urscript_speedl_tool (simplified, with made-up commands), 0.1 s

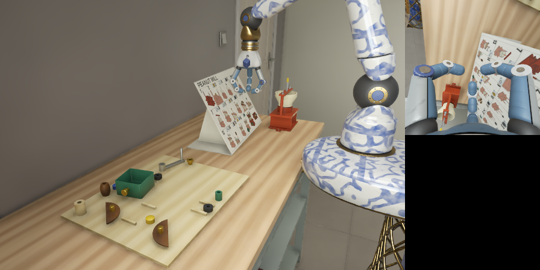R 160 242 1070, -2 100 -1, -72 0 69, 33, tips 0 -24 132, 21 12 132, -21 12 133. Base. Camera 475, -1 35 94, 100 2 0

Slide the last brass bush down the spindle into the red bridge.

speedl(in_tool([0.237, 0.043, 0.051, -0.02, 0.05, -0.12]), a=5)
rq_move(195)
set_thumb([0.000, 0.000, 0.000])
set_index([0.000, 0.000, 0.000])
set_middle([0.000, 0.000, 0.000])
set_base([0.000, 0.000, 0.00])
